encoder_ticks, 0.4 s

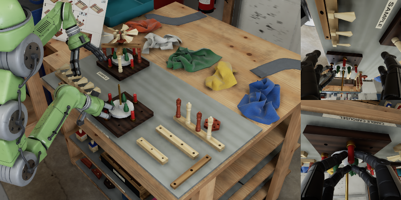R joints -29 -43 26 116 145 68 94, 407 -86 944, 68 10 -73, -15 99 0, 13, tips 18 -13 146, 18 15 146, -18 8 147, -18 -7 147. L joints 10 -14 60 63 158 140 -48, 492 140 1008, 4 -50 -87, 100 9 0, 126, tips 18 74 147, 18 -74 147, -18 -74 147, -18 74 147. Torso joints 825. Base. Camera -177 -999 1885, 51 57 -64, 73 -68 -2
1721,1561,2341,3366,3700,2827,3122,13,18,-13,146,18,15,146,-18,8,147,-18,-7,147,2157,1890,2733,2767,3843,3642,1501,126,18,74,147,18,-74,147,-18,-74,147,-18,74,147,825,0,0,2048

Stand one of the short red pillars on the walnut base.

1750,1541,2414,3419,3706,2956,2997,34,18,-25,147,18,25,146,-18,23,147,-18,-23,147,2158,1890,2732,2766,3844,3642,1502,126,18,74,147,18,-74,147,-18,-74,147,-18,74,147,826,0,0,2048
